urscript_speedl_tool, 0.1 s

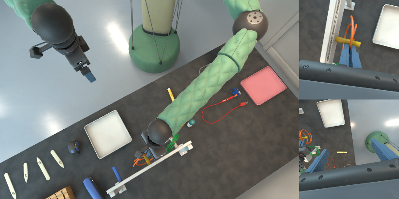R -223 589 301, 1 100 1, -56 0 83, 110. L -9 869 29, -21 92 -32, -52 17 84, 5. Camera 1896, 0 96 29, 100 0 0

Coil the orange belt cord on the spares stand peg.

speedl(in_tool([0.004, -0.001, 0.003, 0.00, 0.00, 0.00]), a=5) # right
rq_move(0) # right
speedl(in_tool([-0.016, -0.014, 0.032, 0.00, 0.00, 0.00]), a=5) # left
rq_move(255) # left
